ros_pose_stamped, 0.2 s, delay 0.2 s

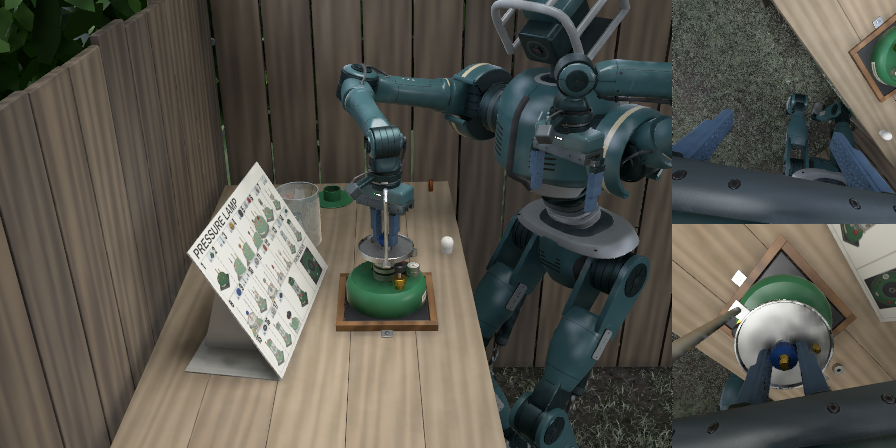R 467 -40 162, 0 0 -100, 34 -94 0, 29. L 314 273 332, 0 0 -100, 0 -100 0, 110. Base. Camera 1272 1048 881, -48 -75 -45, -83 55 -4
right_pose: {position: {x: 0.4667, y: -0.0404, z: 0.1623}, orientation: {x: 0.985, y: 0.173, z: 0.000, w: 0.000}}
right_gripper: {position: 0.0289}
left_pose: {position: {x: 0.3144, y: 0.2730, z: 0.3318}, orientation: {x: 1.000, y: 0.000, z: 0.000, w: 0.000}}
left_gripper: {position: 0.1100}
base: {forward: 0.0000, left: 0.0000, turn_left: 0.000}

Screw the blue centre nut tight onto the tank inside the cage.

right_pose: {position: {x: 0.4667, y: -0.0395, z: 0.1623}, orientation: {x: 0.969, y: -0.246, z: 0.000, w: 0.001}}
right_gripper: {position: 0.0246}
left_pose: {position: {x: 0.3144, y: 0.2730, z: 0.3317}, orientation: {x: 1.000, y: 0.000, z: 0.000, w: 0.000}}
base: {forward: 0.0000, left: -0.0001, turn_left: 0.000}
